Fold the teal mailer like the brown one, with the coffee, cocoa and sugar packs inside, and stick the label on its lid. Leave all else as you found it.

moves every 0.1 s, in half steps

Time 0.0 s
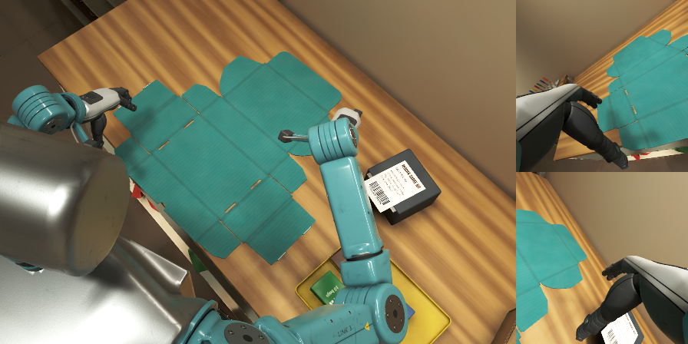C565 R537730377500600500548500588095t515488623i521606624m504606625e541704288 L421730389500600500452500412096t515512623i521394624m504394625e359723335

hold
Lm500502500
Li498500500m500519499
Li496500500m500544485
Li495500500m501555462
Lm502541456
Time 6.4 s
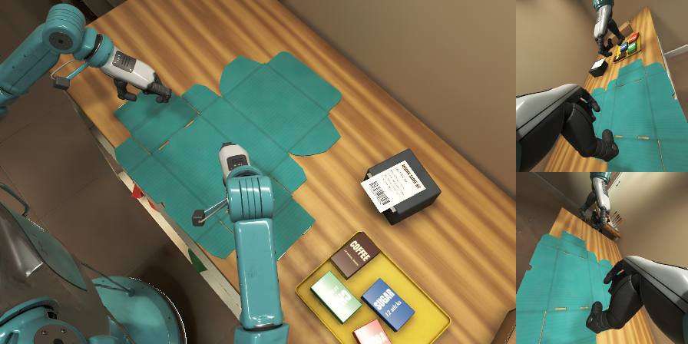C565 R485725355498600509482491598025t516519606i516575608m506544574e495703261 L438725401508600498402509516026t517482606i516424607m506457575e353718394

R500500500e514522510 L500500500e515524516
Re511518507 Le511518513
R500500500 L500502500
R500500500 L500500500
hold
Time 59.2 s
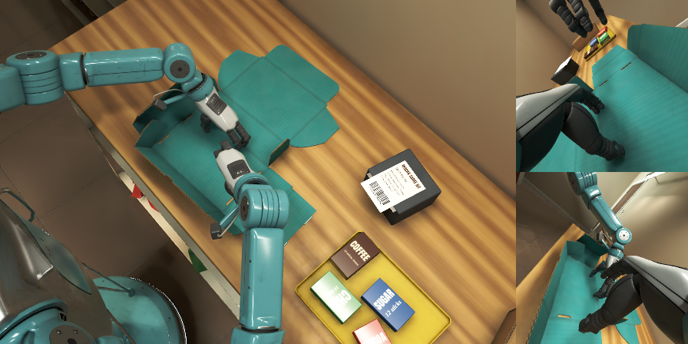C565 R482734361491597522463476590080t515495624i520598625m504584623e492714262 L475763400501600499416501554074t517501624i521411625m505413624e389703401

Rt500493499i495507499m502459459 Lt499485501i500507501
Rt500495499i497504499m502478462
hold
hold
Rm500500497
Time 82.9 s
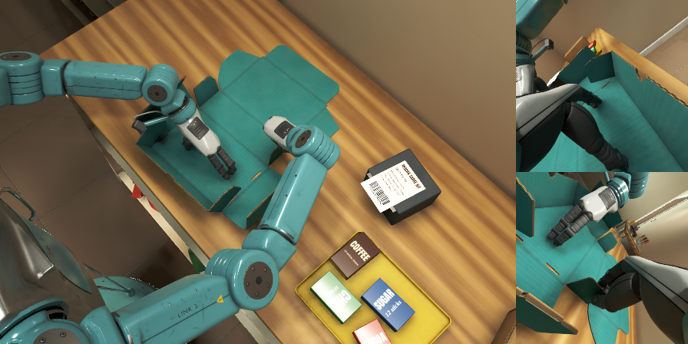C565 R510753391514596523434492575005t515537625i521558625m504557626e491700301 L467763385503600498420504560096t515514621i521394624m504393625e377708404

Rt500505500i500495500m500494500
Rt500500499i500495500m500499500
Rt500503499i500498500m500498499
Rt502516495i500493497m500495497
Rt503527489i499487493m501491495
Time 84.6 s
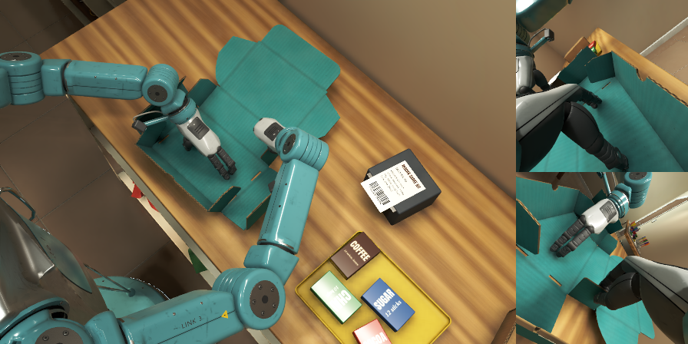C565 R505749387516596522435493575000t512541624i518553624m504554626e494703293 L467763385503600498420504560096t515514622i521394624m504394626e377708404

R467494475500506502500
R467500475500506502500
R467506475497508503500t509530485 Lm500513502
R465512477497510503500
R467518475498508501500
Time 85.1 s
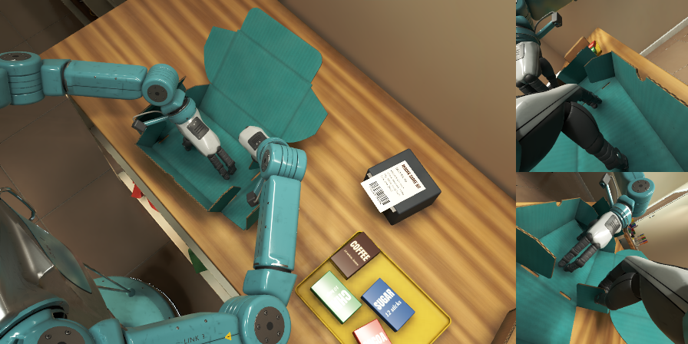C565 R497748381518596521441493580000t511542624i518553624m505554625e495706283 L467763385503600498420504560096t515514622i521394624m504394626e377708404

R469524476498508501500
R470530478497508503500
R472538479497508503500t511529486i502481491m500488494
R480534483
R490524491
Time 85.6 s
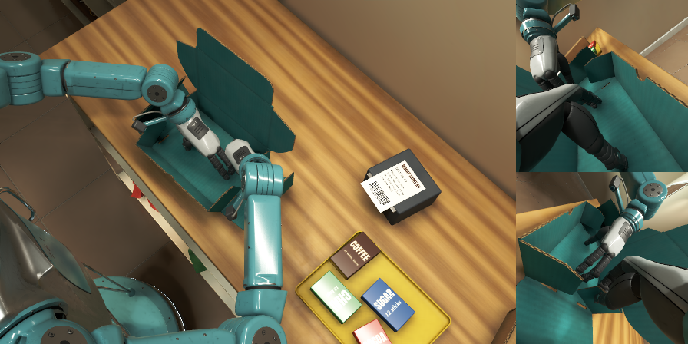C565 R490753376519596521446493584000t512542624i519554625m503554625e494710276 L466763385503600498420504560096t515514622i521394624m504394625e377708404

hold
hold
hold
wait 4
Lm501512501
Lt499493501
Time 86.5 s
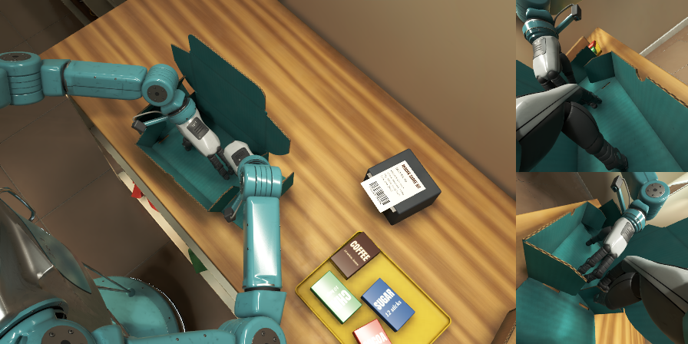C565 R490754376519596520446493584000t513542624i520554625m503554625e494710276 L467763385503600498420504560096t515514622i521394624m504394625e377708404

hold
hold
hold
Lm500513503
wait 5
Lm501514503
hold
Lt500494502
Rt510529485m502490495
hold
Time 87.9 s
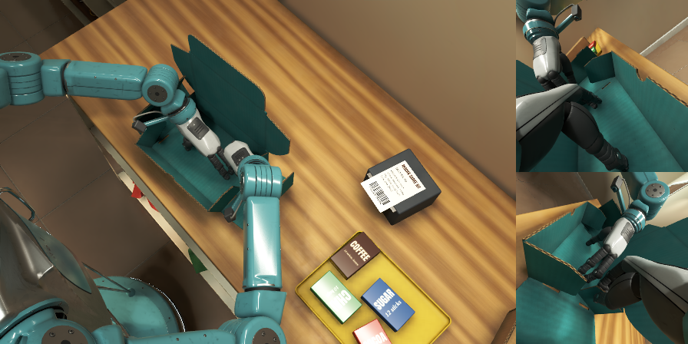C565 R490754376519596520446493584000t514542624i520554625m504554625e494710276 L467763385504600498420504560096t515515621i521394624m504395626e377708404

hold
Rm500488494
Lm500512502
Lt499493501
Rm503490495 Lm500512502
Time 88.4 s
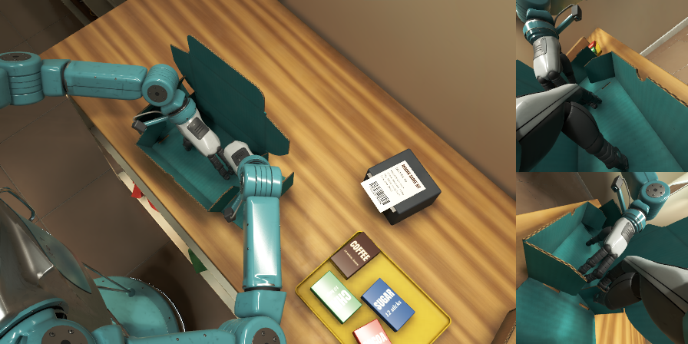C565 R490754376519596520446493584000t514542624i520554625m501553625e494710276 L467763385503600498420504560096t515514622i521394624m504394626e377708404

Lt499493502
Lt499493502
Lm501512502
Rt508529486m500488494
L489534503t500484504i500504501m500508500
L489530503t500480503i500510501m500511500
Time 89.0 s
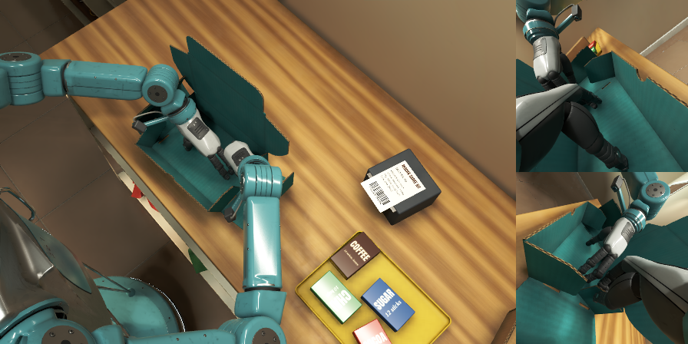C565 R490754376519596520446493584000t514542624i520554625m502554625e494710276 L467763385503600498420504560096t515514622i521395625m504394625e377708404

Rm502490495 L489518503t500479503i500512501m500513500
L491496504499500504500i500512500m500515501
L491468504498496501500t501484501i500512500m500514501
L490432508497490497500t501487500i500511500m500513501
L487406511496486493500t500495500i500505500m500510500
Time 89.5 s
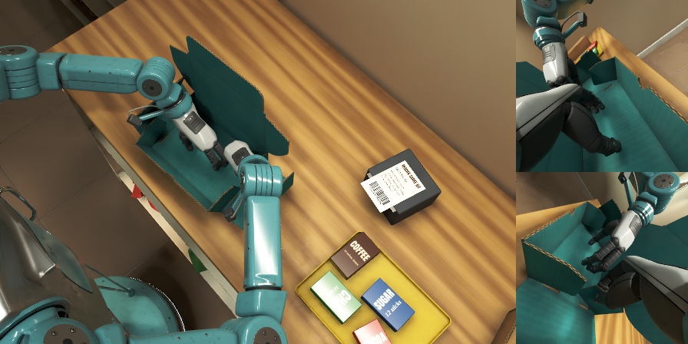C565 R490754376519596520446493584000t514542624i520554625m503554625e494710276 L464756386502600498418502557064t515492624i521415625m504411625e374706407

L483398512496482493500t500496500i500504500m500505500e462466536
L478398515496480493500t500496500m500500499
L475408517493478494500t501484498i500509499m500502499
L470426521493474496500t500499500i500501500m500501500
L462456528494470499500t500504500i500498500m500502500
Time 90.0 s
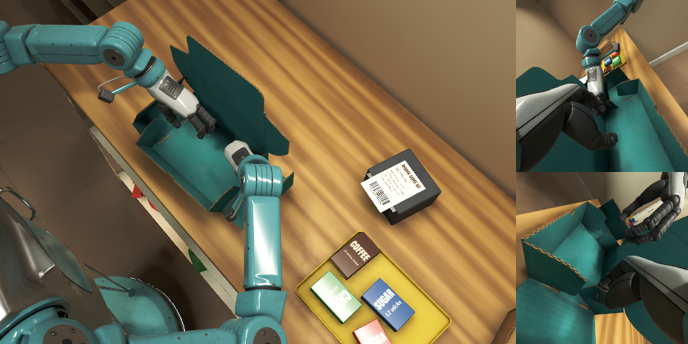C565 R490754376519596520446493584000t514542624i520554625m503554625e494710276 L458731390508599494409510540046t515481624i521422625m504417625e364698416

L454478534494468499500m500501501
L452492537494466499500
L449496539494464500500t500501500
L449496539494464500500
L449496539494464500500
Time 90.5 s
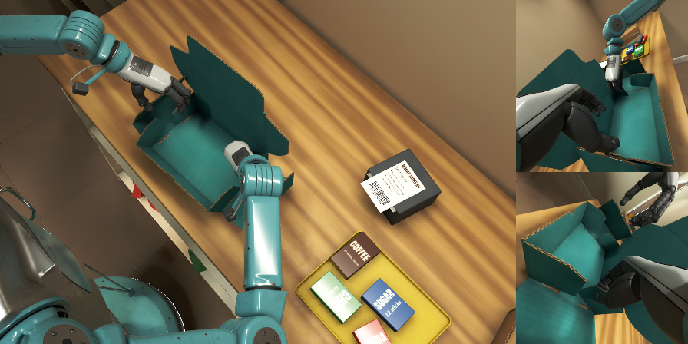C565 R490754376519596520446493584000t514542624i520554625m503554625e494710276 L445727400512599492401512508055t515488624i521418625m504418626e346696418

L450498537494464500500
L450496537494464500500
L449496539494464500500
L449496539494464500500
L450496537494464500500
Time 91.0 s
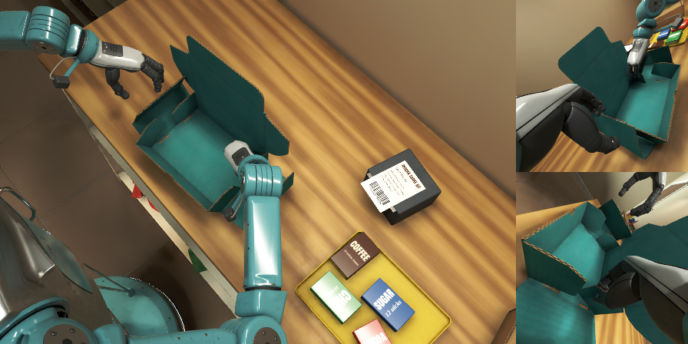C565 R490754376519596520446493584000t514542624i520554625m503554625e494710276 L432726410515599491404512474055t515488624i521418625m504418626e330693417

L453500532492466498500
L459508523489470493500
L468518513487474486500
L475526502484478482500
L481530495481480479500
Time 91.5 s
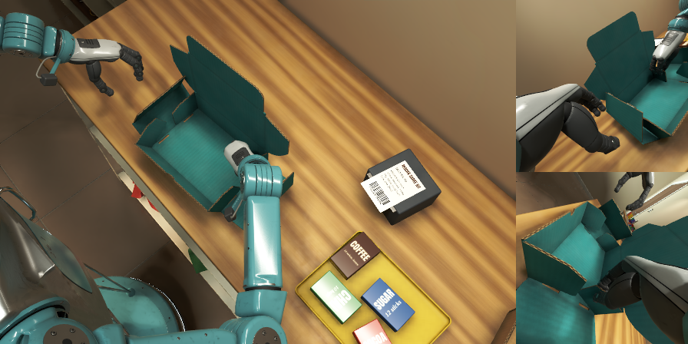C565 R490754376519596520446493584000t514542624i520554625m503554625e494710276 L422728415526595485416515449055t515488624i521418625m504418626e316688413

L482532491479480476500
L482532491482480475500
L482532491482480475500
L482534489479482476500e469506474
L482534489479482476500e472516470
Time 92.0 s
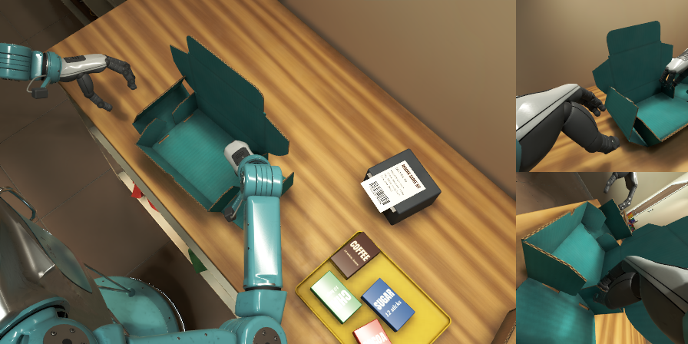C565 R490754376519596520446493584000t514542624i520554625m503554625e494710276 L418736412550583475430521431055t515488624i521418625m504418626e306688406

L484532490482480475500
L484534488482480475500
L482534489479480476500
L480536489479480476500
L484530492484482480500
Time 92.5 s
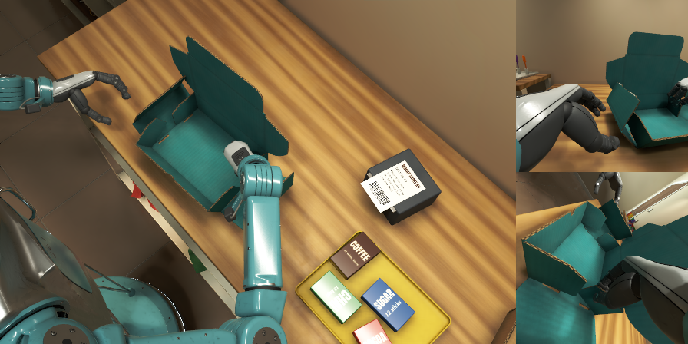C565 R490754376519596520446493584000t514542624i520554625m503554625e494710276 L415744409571564472449521417055t515488624i521418625m504418626e298702390

L491518496492490490500
hold
hold
hold
hold
L500498498
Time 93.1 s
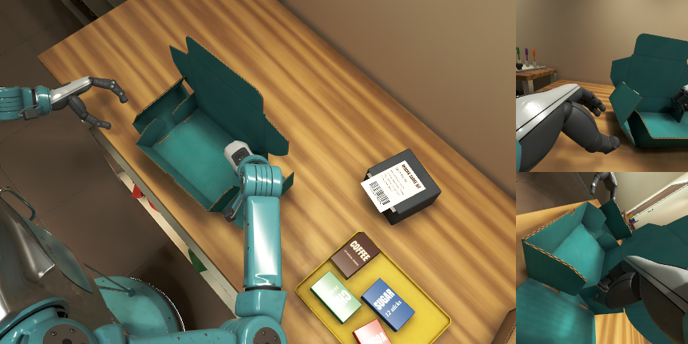C565 R490754376519596520446493584000t514542624i520554625m503554625e494710276 L413746408575560473453520414055t515488624i521418625m504418626e297706385

L499498498
hold
L500500500
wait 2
L511520490
L526548478501502504500
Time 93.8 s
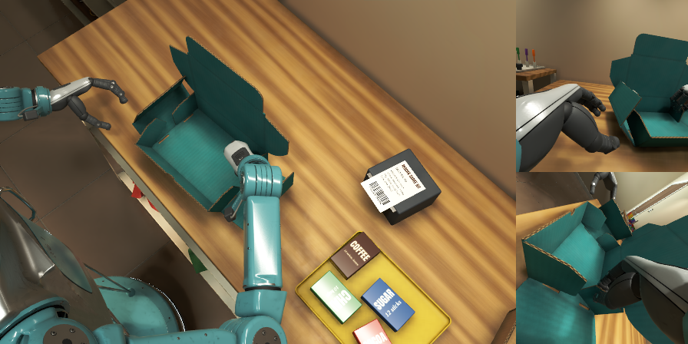C565 R490754376519596520446493584000t514542624i520554625m503554625e494710276 L414747407575560473453520414055t515488624i521418625m504418626e298707384

L536544470501502502500
L537518468500498498500
L532496469500496494500
L528486472498494493500
L528486472499496496500
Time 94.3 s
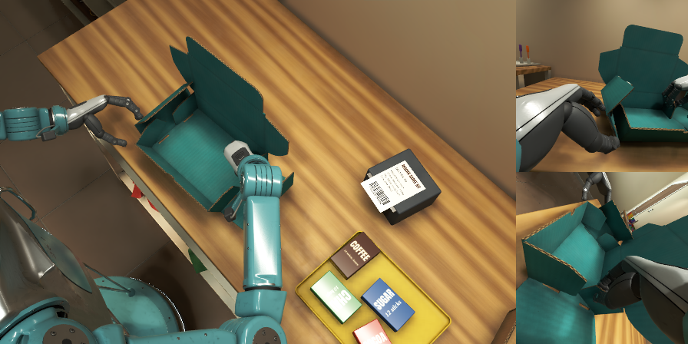C565 R490754376519596520446493584000t514542624i520554625m503554625e494710276 L423751399577558475456521413055t515488624i521417625m504418626e304719376

L530484472e519518490
L529486474505500505500i500502500e522514501
L529488474510500511500e526516504
L522500479510500511500e522516501
Rt507528486i499479490 L513512489
